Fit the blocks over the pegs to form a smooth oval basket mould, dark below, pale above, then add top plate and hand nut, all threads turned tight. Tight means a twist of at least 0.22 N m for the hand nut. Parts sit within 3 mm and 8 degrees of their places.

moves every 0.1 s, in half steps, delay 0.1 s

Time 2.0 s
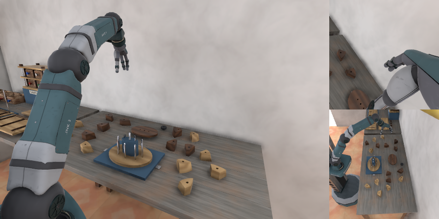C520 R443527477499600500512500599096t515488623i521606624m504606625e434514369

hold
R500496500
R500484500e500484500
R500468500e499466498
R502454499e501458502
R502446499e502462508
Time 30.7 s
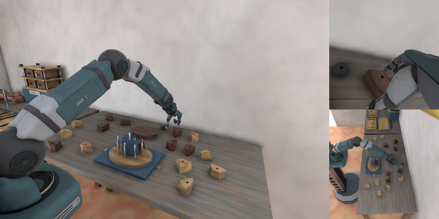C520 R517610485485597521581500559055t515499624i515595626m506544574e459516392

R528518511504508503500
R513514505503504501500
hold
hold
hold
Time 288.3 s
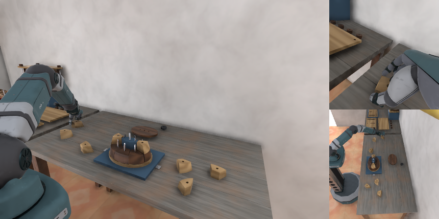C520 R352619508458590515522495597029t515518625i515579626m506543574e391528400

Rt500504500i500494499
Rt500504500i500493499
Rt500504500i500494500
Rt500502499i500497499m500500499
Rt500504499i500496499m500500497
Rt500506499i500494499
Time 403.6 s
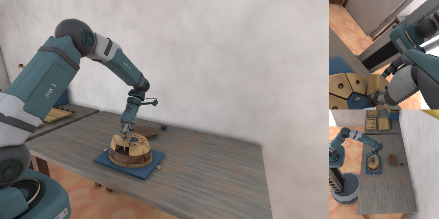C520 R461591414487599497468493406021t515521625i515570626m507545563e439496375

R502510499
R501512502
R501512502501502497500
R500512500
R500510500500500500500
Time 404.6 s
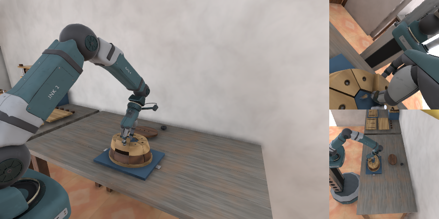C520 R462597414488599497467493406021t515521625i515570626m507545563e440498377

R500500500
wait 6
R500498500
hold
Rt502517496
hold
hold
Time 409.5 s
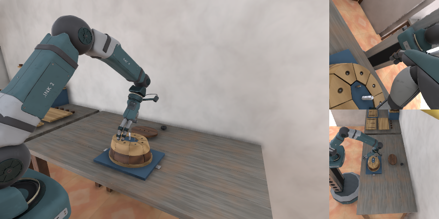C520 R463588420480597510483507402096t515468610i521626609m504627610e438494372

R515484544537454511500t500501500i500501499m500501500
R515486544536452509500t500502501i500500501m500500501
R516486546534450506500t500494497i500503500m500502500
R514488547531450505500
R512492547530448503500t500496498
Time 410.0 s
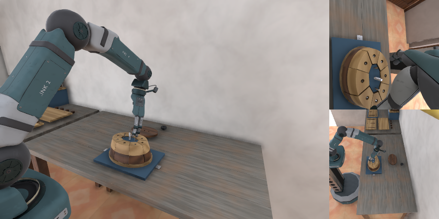C520 R466583432462588528523539411096t515471612i521626610m504626611e438491369

R511498548530448498500
R511506548530448497500
R511514548527446496500
R511522548526446494500
R508526547524446490500
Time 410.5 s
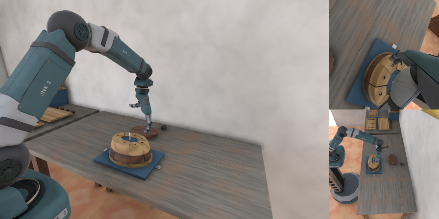C520 R469584445448581528560558445096t515467610i521627611m504627611e438492370

R506532548523446488500
R506536548522446487500
R505538551522446485500
R504538549521446483500
R502538548520446481500
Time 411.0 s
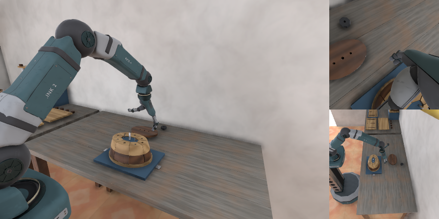C520 R470592458444582516582557495096t515467610i521627611m504627611e439497375

R500536549519446480500
R500536549518446478500
R500536549517448476500
R499538547516448474500
R497538548515448472500
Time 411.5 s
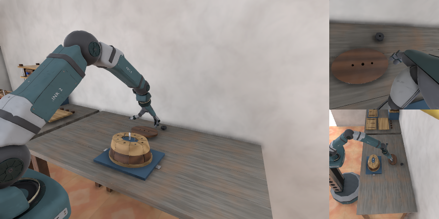C520 R471602471456590504581537545096t515467610i521627611m504627611e440503382

R495536549514450471500
R494538547514452469500
R495538545514454469500
R495536540512458470500
R495532531509466473500
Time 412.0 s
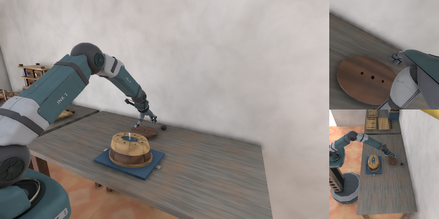C520 R471612484482598501557510581096t515467610i521627611m504627611e440511388

R495526522506476481500
R496518515504488489500
R499510507502494495500
hold
R499502498502500499500
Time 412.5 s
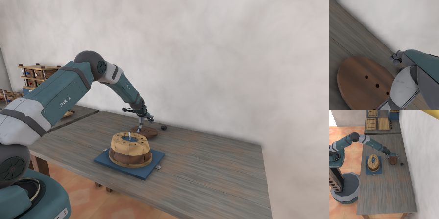C520 R471618489497600504541498591096t515467610i521627611m504627611e439516392

hold
hold
hold
R500504500t500505504i500493505m500495504
R500508500
R500516500i500493505m500495504
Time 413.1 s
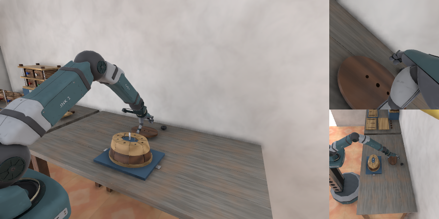C520 R471619489497600505541497591096t515468611i521625612m504626612e439516392

R498520501i500494504m500495504
R499518503t500501501i500494504m500495504
R501512502t500501501i500495504m500494504
Rt500496497i500495503m500494503
Ri500494504m500494504
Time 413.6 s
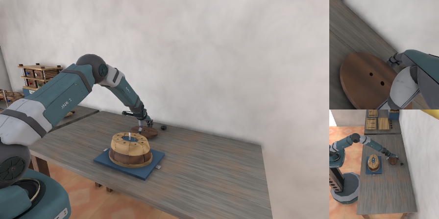C520 R471623490497600504540497591096t515473615i521615619m504617619e440518393

Ri500494503m500495503
R499500498498500501500i500498500m500495503
Rm500494503
Ri500501499m500495502
R500500500i500502499m500495501
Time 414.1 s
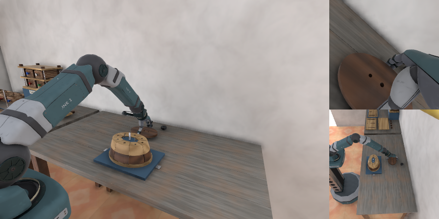C520 R471623489497600504541498591096t515469611i521610621m504609624e440518393

Rt500501501m500499500
Rt500505503i500498501m500499500
Rt500509505i500493502m500498500
Rt500513507i500489504m500494502
Rt500511505m500493501
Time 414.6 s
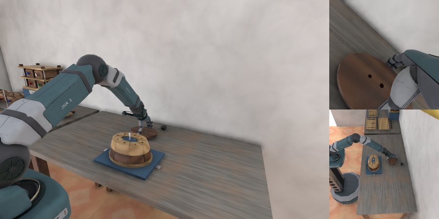C520 R471623489497600504541498591096t515473614i521609622m504606625e440518394

Rt500510504i500491503m500490501
Rt499509503i500489504m500489501
hold
R500502500500496496500t497508502
R500502500498490492500
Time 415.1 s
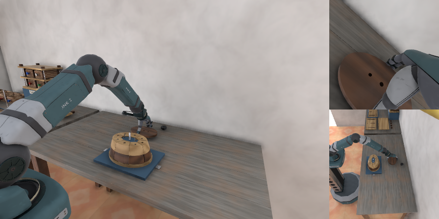C520 R471623489497600504541498591096t517477617i521609623m504607625e440518393

R498502501496484488500
R498504501495480485500
R498504501496478484500t496506502i500487504m501488501
R497504499496480484500
R497504499496484488500
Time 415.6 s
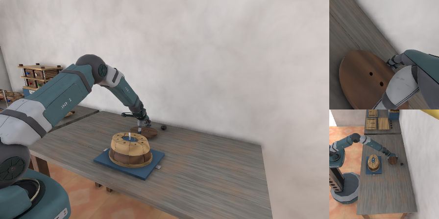C520 R471623490507600502527497596096t517478617i521609623m504607625e439518394

R498502496498490492500
R499494489t495506502
R500482478500500500500
R499464462500504500500
R498450447501504502500
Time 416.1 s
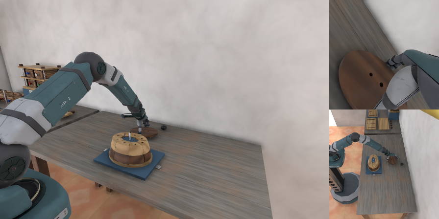C520 R471622487513599501519497598096t515477617i521608623m505606625e438516392

R497436435501506502500
R494430425499508503500
R494428420500508504500t499506502m500489501
R493430419500508504500
R491434415500508504500
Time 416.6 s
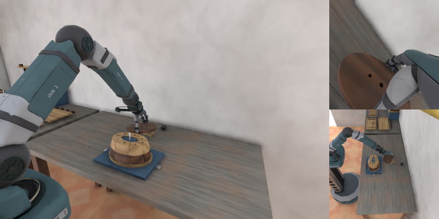C520 R469606470511599501525496597096t514477617i522607623m505606625e435497378

R490440411500510504500
R488448408500510504500
R484458405500510504500
R483470402500510504500
R483480406500510504500t500506502i499489503
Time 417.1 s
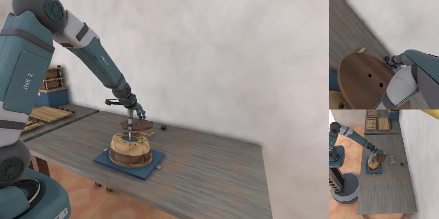C520 R466591446508600502534496594096t515476617i522607623m505606625e428482356

R485490420499508503500
R490498438499506503500
R493502459499504503500
R495502476
R497500490498502501500
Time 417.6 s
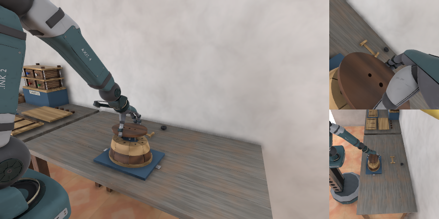C520 R462589427506600502540496592096t516476617i521607623m505606625e422476341

R501500497
hold
hold
R500500500
R501502502503502501500
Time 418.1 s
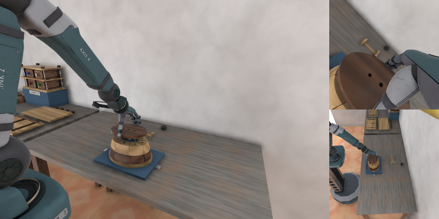C520 R462589426505600501541497591096t516476617i521607623m505606625e422476340

R501506502505504502500t498506502m500488502
R503510501505506502500
R503510501
R503510501503504501500
R500510500
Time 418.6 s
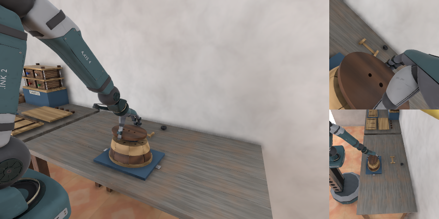C520 R462591426504600505544494590096t516476617i521607623m504606626e423476342

R500512500
R500510500
R500510500
R500510500
R500512500500500500500
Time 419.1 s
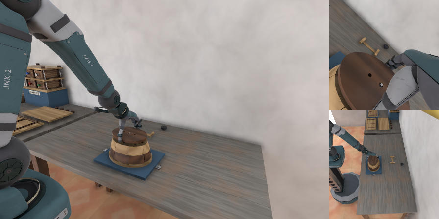C520 R462594426504600505545494589096t516476617i521607623m504606626e424477344

R500512500
R499510498
R499510498
R499512498
R500496500
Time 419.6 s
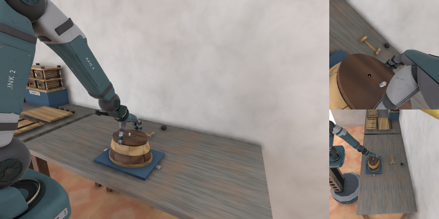C520 R462597426504600505545493589096t516477617i521607623m504606626e425478347

hold
hold
hold
hold
R501498497
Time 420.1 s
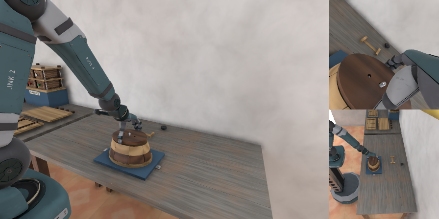C520 R462597426504600505545494589096t516476617i521607623m504606626e425478346

hold
R499498498499496498500
R499498498497494495500
R500502500497494495500
R500508500496494497500
R500510500t497506502i500488503
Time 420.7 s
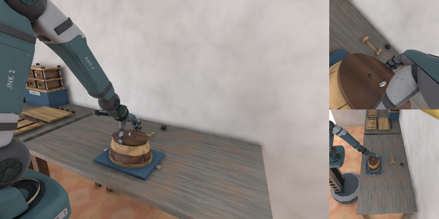C520 R462597426506600504541494591096t516476617i521607623m504606626e425478346

R500508500
R500504500
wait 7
Rt498506502i500489503m500490501
Rt500503501i500495501m500495500
Rt500499500i500501500m500501500
Rt500497499i500502499m500503499
Rt501495497i500504498m500504498
Rt500493494i500510493m500510493
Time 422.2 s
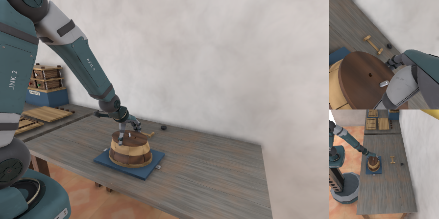C520 R462598426506600503540495592096t516475617i521609623m504608626e426478348

Rt499495496i500510493m500512492
Rt499502500i500507495m500509494
Rt500505502
Rt500505503
hold
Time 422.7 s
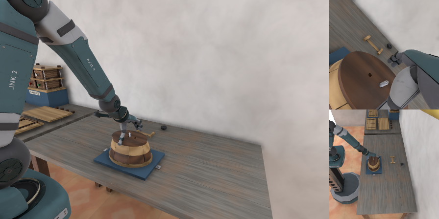C520 R462598426507600503540495592096t515473614i521619616m504620617e426478348

R500492500
R500480500
R500464500
R500452500
R500454500
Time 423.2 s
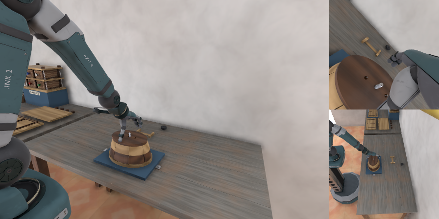C520 R462593426507600503540494592096t515474615i521619616m504620617e424477345

R500464500
R500478500
hold
hold
hold
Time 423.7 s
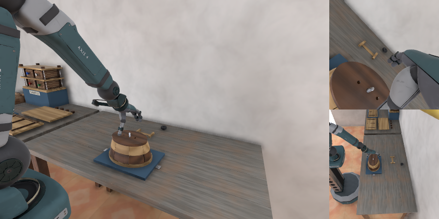C520 R462586426507600503540495592096t515474615i521619616m504620617e421476339

B502500500
B511500500
B522500500
R503504505500500500500 B526500500
R502502504 B518500500
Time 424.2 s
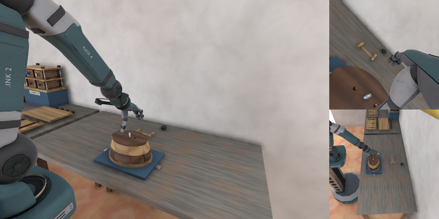C520 R464586432507600503540494592096t515474615i521619616m504620617e423476343

hold
hold
hold
hold
hold
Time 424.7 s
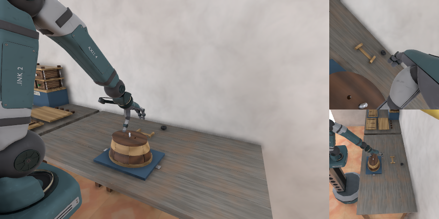C520 R465586435507600503540494592096t515474615i521619616m504620617e424476347

hold
hold
Rt500502501i499498502m500491502
Rt501506504i497494505m500460499
Rt502510506i495489507m501433478
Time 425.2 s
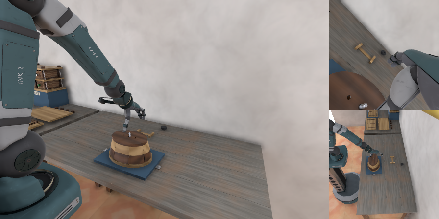C520 R465586435507600503540494592096t515475616i521618617m504614618e424476347

Rt502511506i495488506m501440462
Rt499509504i497492504m499464460
Ri498499500m500487476
Ri499499500
Ri499500500m501499497
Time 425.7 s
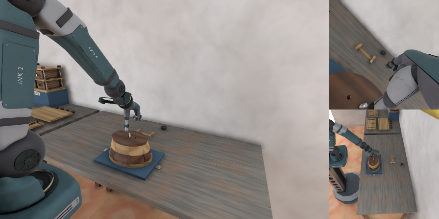C520 R465586435507600503540494591071t515488623i517604624m506544577e424476347

hold
R501500502t500512502i499493501
R504498509t500517502i499488501m500500499
R509498518t500516501i499487501
R518502536t500510500i500490500
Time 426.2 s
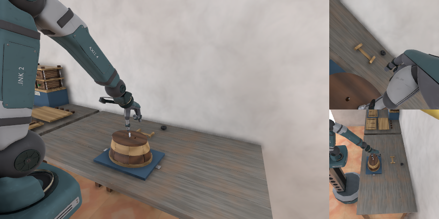C520 R466586436507600503540494592053t515500625i515594626m507544575e425476348

R527510556499502503500t500503500i500496500
R537520575t500502500i500497500
R543528586499502503500t500506500i500497500
R545536591t501513499i501491500m500500497
R545540591501502502500t500502500i500498500m500499500
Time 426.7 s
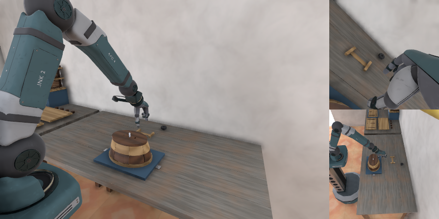C520 R475591454504600502541496591040t515509625i515586626m506544574e432481362

R545542591501502502500t500495500i500502500m500500501
R545544591501502502500
R545544591501502502500t500496500
R545544591501502502500
R545544591
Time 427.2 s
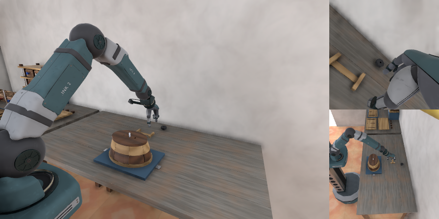C520 R487602478502600501543498590042t515508624i515586626m506544574e443497384

R546544589501502502500
R546544589
R542544584501502502500
R535540572
R527534556
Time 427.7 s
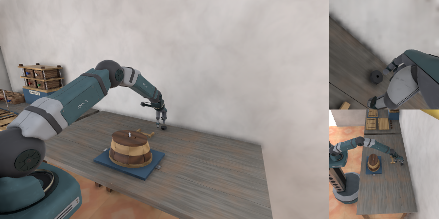C520 R498614501500600499545501589042t515508624i515586626m506544574e451523401

R520524535502500499500
R510516520
hold
R501502502
hold
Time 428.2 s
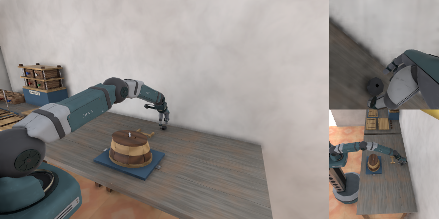C520 R501619508500600500545500589042t515508624i515586626m506544574e454539406

hold
R500504500t500505500i500497500
R500508500
R501514502i500497500
R501518502t500504500i500496500
R500518500
